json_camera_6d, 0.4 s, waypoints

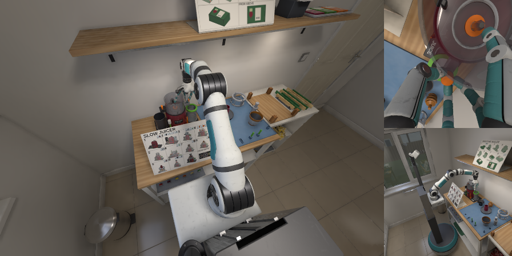R -33 -213 957, -1 64 77, 7 -76 64, 18, tips 0 -17 146, 89 -29 145, 10 13 146, -10 15 146, -89 -29 145. Base. Head -20 52. Camera 857, 0 -61 -79
{"arm": {"position": [-0.033, -0.213, 0.957], "rotation": [-0.998, -0.058, 0.035, 0.066, -0.765, 0.641], "gripper": 0.018, "thumb": [0.000, -0.017, 0.146], "index": [0.089, -0.029, 0.145], "middle": [0.010, 0.013, 0.146], "ring": [-0.010, 0.015, 0.146], "little": [-0.089, -0.029, 0.145]}, "base": [0.000, 0.000, 0.000], "head": [-0.349, 0.907]}

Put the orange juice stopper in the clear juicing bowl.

{"arm": {"position": [-0.033, -0.213, 0.956], "rotation": [-0.998, -0.058, 0.035, 0.066, -0.765, 0.641], "gripper": 0.019, "thumb": [0.000, -0.018, 0.146], "index": [0.090, -0.029, 0.145], "middle": [0.010, 0.014, 0.146], "ring": [-0.010, 0.016, 0.146], "little": [-0.089, -0.029, 0.145]}, "base": [0.000, 0.000, 0.000], "head": [-0.348, 0.907]}
